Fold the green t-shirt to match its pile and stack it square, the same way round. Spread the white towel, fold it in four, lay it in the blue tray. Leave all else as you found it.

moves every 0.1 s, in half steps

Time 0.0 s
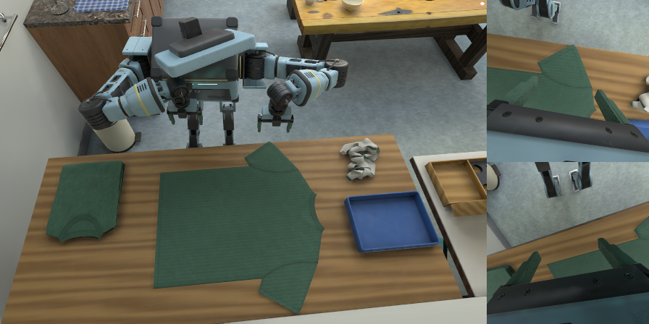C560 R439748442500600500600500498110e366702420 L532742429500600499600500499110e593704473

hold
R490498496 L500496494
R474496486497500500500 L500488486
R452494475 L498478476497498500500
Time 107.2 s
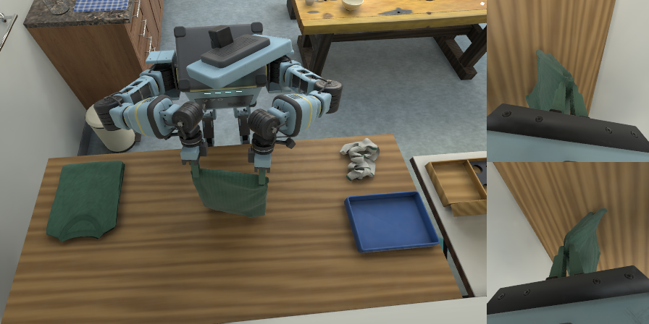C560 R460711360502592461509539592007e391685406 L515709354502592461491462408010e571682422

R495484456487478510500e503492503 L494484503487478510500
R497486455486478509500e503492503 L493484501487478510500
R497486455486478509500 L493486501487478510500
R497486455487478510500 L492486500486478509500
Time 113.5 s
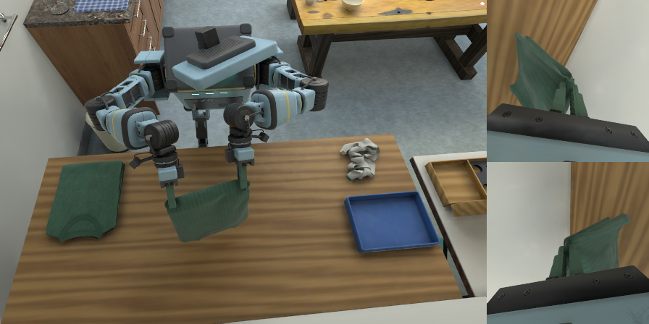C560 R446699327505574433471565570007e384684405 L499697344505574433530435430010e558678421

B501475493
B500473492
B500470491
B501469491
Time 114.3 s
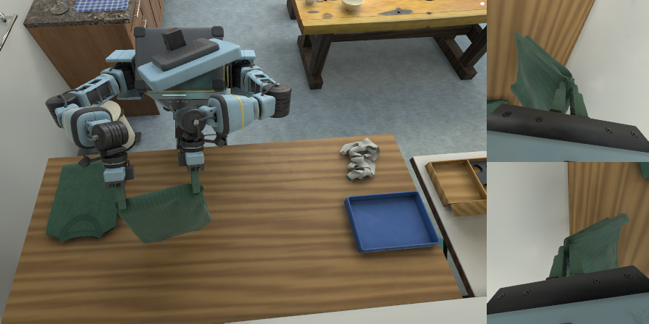C560 R407699326501574433475565572007e352684408 L460697340501574433526435428010e527678414

B501463489
B501462489
B500461489
B500461488
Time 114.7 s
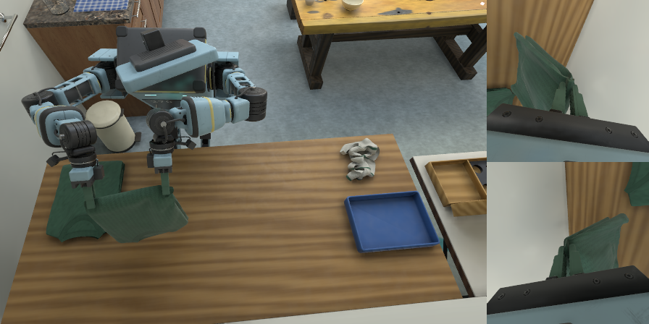C560 R387699327499574433477565573007e332684410 L441697339499574433523435427010e507678410

B501462488
B501462489
B501462489
B500462489
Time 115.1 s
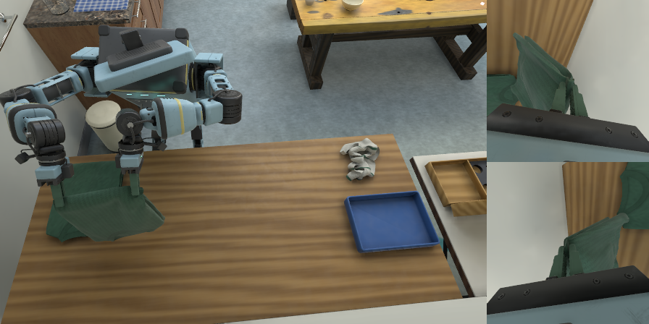C560 R360699328496574433480565573007e311684414 L415697339496574433521435427010e486678407

B500463489
B501463489
B501464489
B501466490
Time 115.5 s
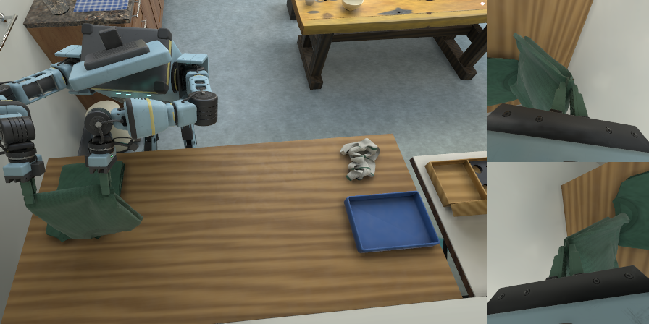C560 R338699331494574433483565574007e292684418 L393697339494574434518435426010e467678405

B500467490
B500469491
B501471491
L500500500 B501473492
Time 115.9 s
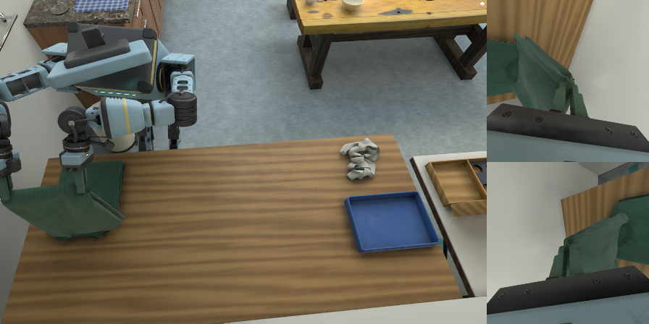C560 R320699333492574433485565574007e276684421 L375697340492574434516435426010e450678404

B500474493
B500477493
B501479494
B501482495
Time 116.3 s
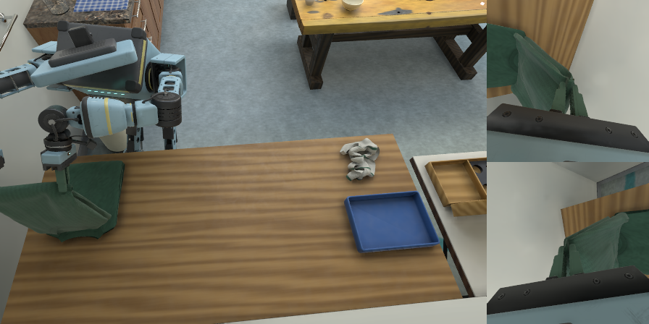C560 R306699336491574434486565575007e263684424 L362697341491574434514435425010e437678404

B500484495
B500487496
B500489497
B500492498
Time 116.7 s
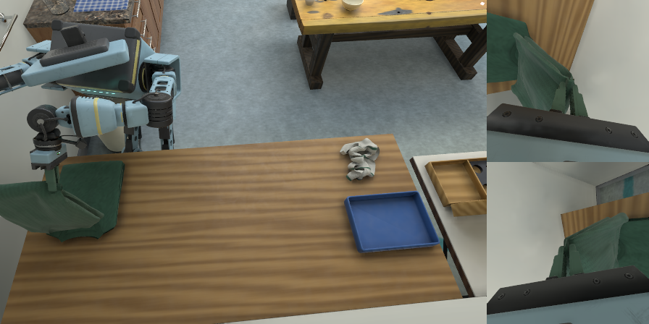C560 R299699337490574434487565575007e256684426 L354697342490574434514435425010e430678403

B500495498
hold
hold
hold
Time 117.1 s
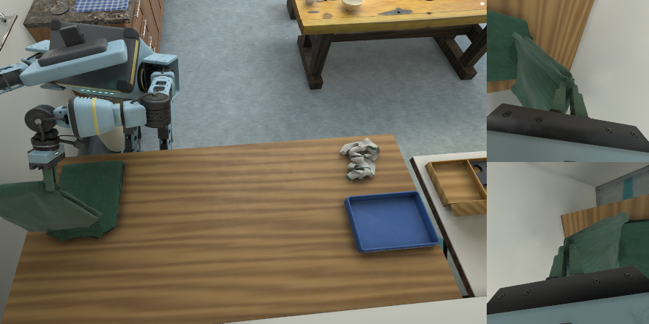C560 R298699337490574434487565575007e255684427 L353697342490574434513435425010e428678403

hold
hold
hold
hold
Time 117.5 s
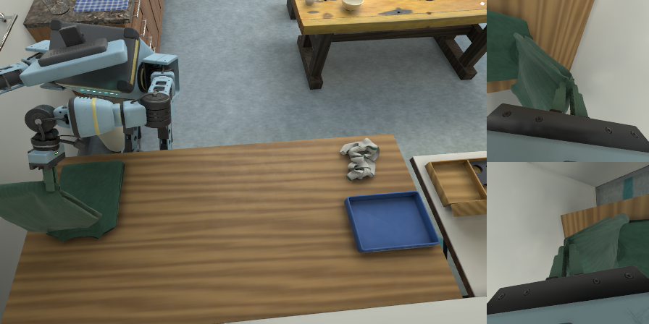C560 R298699337490574434487565575007e255684427 L353697342490574434513435425010e428678403

hold
hold
hold
hold
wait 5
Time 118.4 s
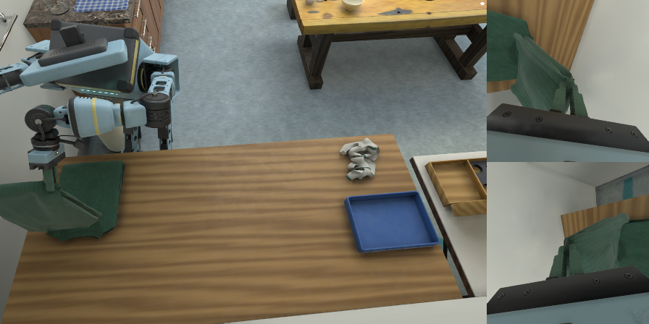C560 R298699337490574434487565575007e255684427 L353697342490574434513435425010e428678403

R506500491500500497500 L506500491499500499500
R510500482499498496500 L510500482499498496500
R518500470497496492500 L517500469497496492500
R521500462497496489500 L521500459497496489500
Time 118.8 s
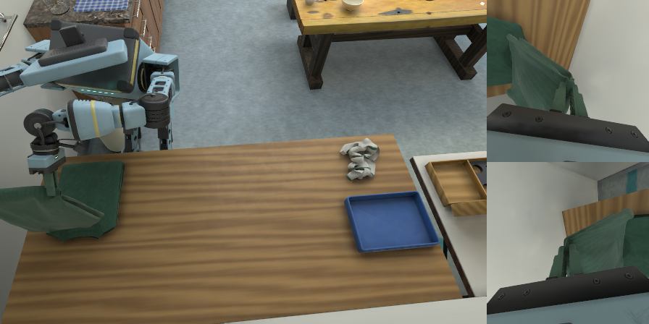C560 R301699332495574433489566574007e257685425 L356697337494574433512434426010e427678403

R521502456498496487500 L522500454497496486500
R522502454496496487500 L521500453497496486500
R519502455494496486500 L518500453496496487500
R515502453497496486500 L515502453494496486500
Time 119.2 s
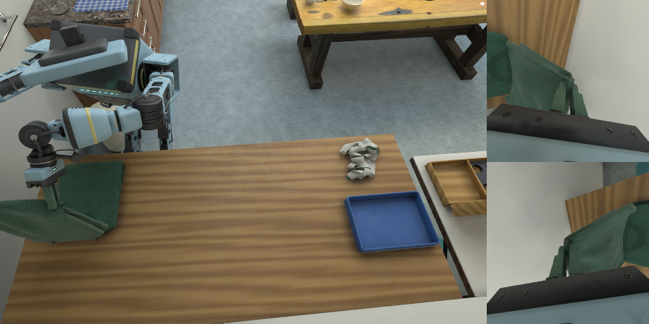C560 R305699322504573431493569572007e265688421 L360697326504573431507431428010e422679402

R509508453496498490500 L509508453496498490500
R507516456494500494500 L505516455496500496500
R504522459494500497500 L504524459496500499500e487514493
R504526465 L502528466496500499500e493512496
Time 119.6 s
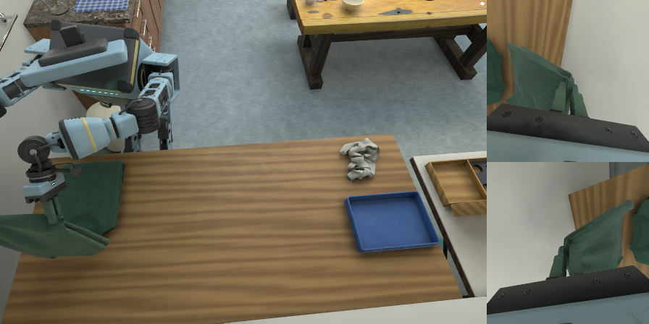C560 R306703313507571430495571571007e273691418 L361701318507571430505430429009e418682400

R501528487497500500500 L500528489
R499526513 L499526513
R495518531 L498518534
R495510542500500500500e444498518 L498512545
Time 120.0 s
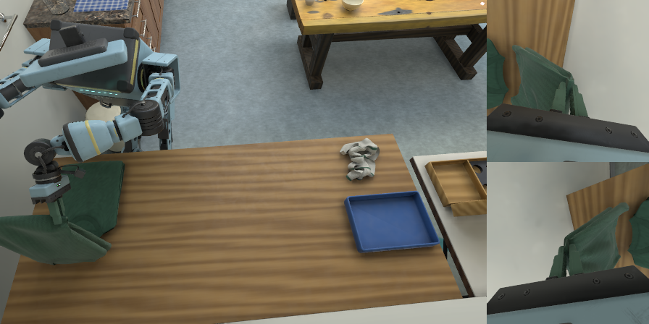C560 R306709316507570429495571570007e268694418 L361707320507570429504429430009e420683400

R495512548 L498510548
R496514550503500500500 L496514547503500500500
R496518547 L495518545506500500500
R496518544504500501500 L498520545
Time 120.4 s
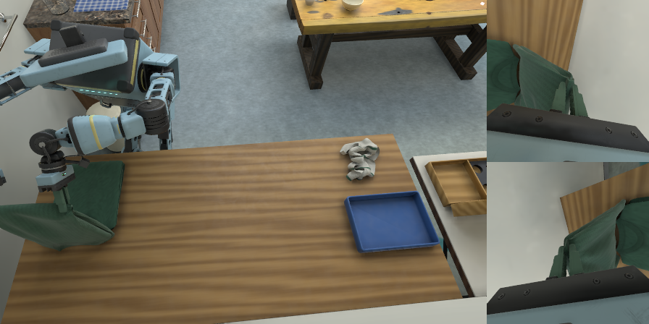C560 R305712325507571430495571571007e257695422 L360710329507571430504430429009e425683401

R495520545506500500500 L498520545504498501500e517494505
R496520544 L498522545
R495522542503500500500 L496524544504500499500
R496526541 L496526541
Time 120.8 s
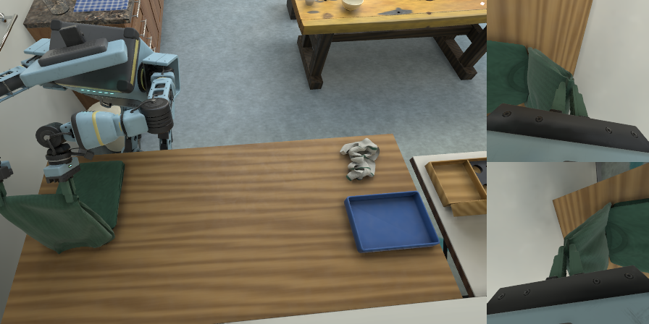C560 R304717336507573432495568573007e249696426 L360715341508573432505432427009e428683401

R498528540503500500500 L498526540503500500500
R496530538504500501500 L496530538504500501500
R496530538 L496532538
R498532537503500500500 L498532537503500500500
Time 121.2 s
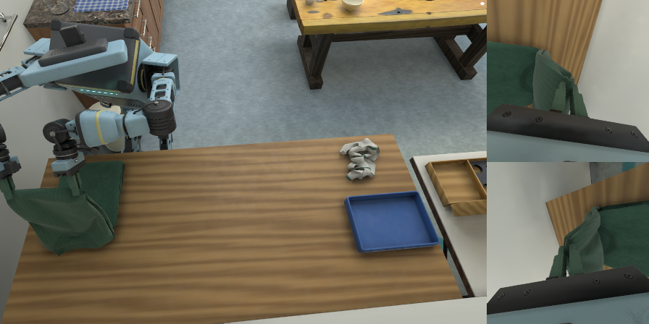C560 R304724345507574433495567574007e243699429 L359722349507574434505433426009e430685401

R498534537 L498532537503500500500
R496532535503500500500e479506516 L498532537503500500500e506502500
R496532535503500500500 L499532538503500500500
R498532537503500500500 L498532537503500500500
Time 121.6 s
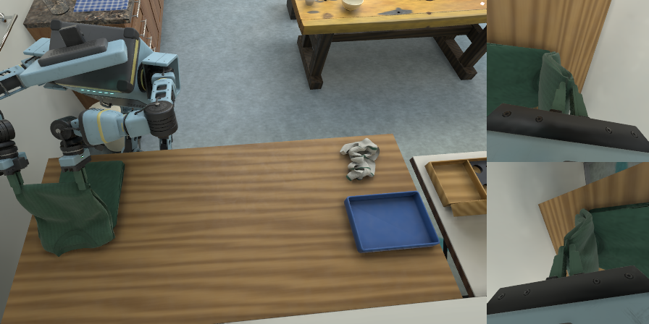C560 R303731353507575435495566575007e238701432 L358729357507576435505435425009e431686400

R496534535504500501500 L498534537504500499500
R496534535504500501500 L498534537504500499500
R496534535 L498534534504500501500
R496534535504500499500 L498534534
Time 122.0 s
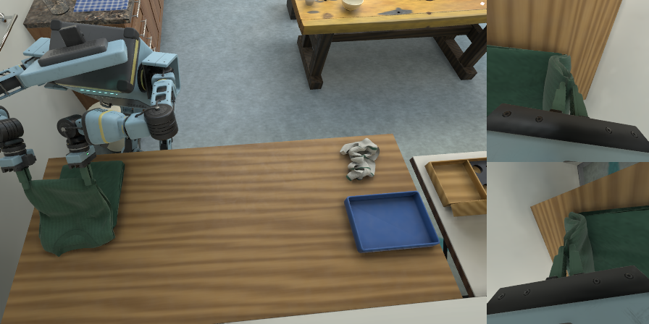C560 R302739361507577437494564577007e234705435 L358737365507577437506437423009e431689399

R498534534 L499534535503500500500
R498536534503500500500 L498534537504500499500
R498534534504500501500 L496534535504500501500e491504497
R496534535 L496534535504500501500e493508496
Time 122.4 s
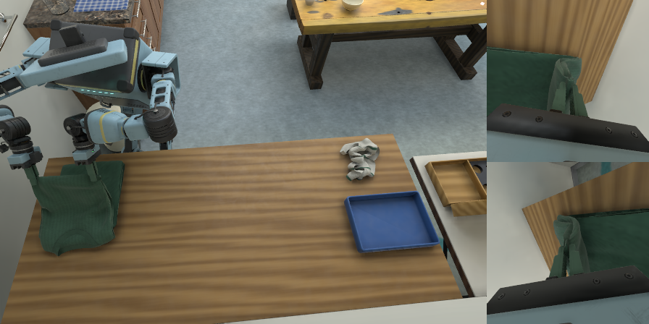C560 R302746369507579439494561579007e231708438 L357745373506579439506439421009e430691398

R496534535503502500500 L498534534e489512494
R496536535506502500500 L496536535504500499500
R498536534 L498534537
R498536534503500500500 L499534535504500501500
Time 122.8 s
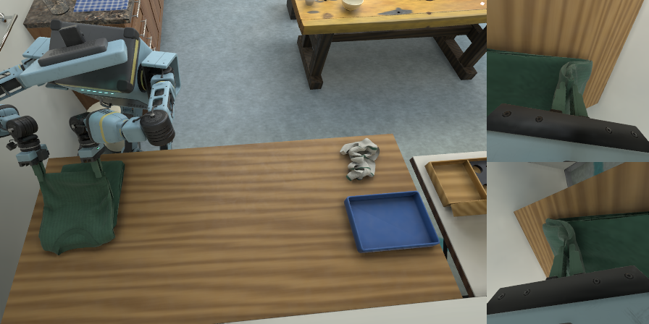C560 R301754376506580441495559580007e228712440 L356753381506580441506440420009e427694397

R498534534504500501500e490508510 L496534535504500501500
R498534534e489506511 L496534535
R495534534503500500500 L498536534503500500500
R495536534504500499500 L498534534506500500500
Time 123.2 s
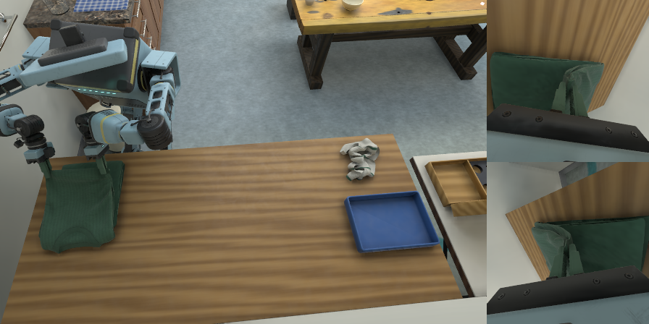C560 R300762384506582443494557582007e226714443 L356760388506582443506443418009e424698396

R498536534504500501500 L499534535
R498536534504500501500 L499534535503500500500
R498536534 L498536534503500500500
R498534534503500500500 L496536535504500501500
